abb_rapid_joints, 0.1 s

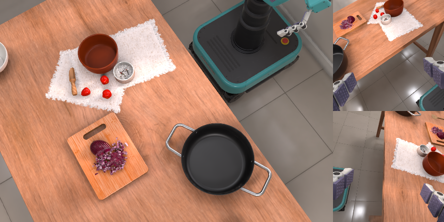R joints 30 19 134 48 101 70, 471 -219 263, 20 73 -65, 98 -15 13, 116. L joints 64 -15 129 50 88 89, 326 330 291, 70 -31 -64, -43 -90 -3, 116. Torso joints 275. Camera 914 721 1315, -13 -29 -95, -85 53 -4
T_ROB_R: MoveAbsJ [30.4,18.8,133.7,48.4,101.3,70.0], vmax, fine, tool0;
T_ROB_R: g_MoveTo 116.0;
T_ROB_L: MoveAbsJ [63.6,-15.1,129.5,50.1,88.3,89.1], vmax, fine, tool0;
T_ROB_L: g_MoveTo 116.0;
Set_torso [275.2];

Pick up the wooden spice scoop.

T_ROB_R: MoveAbsJ [30.4,19.6,134.7,48.4,101.4,70.0], vmax, fine, tool0;
T_ROB_L: MoveAbsJ [63.5,-14.2,131.0,50.1,88.2,89.2], vmax, fine, tool0;
Set_torso [253.4];
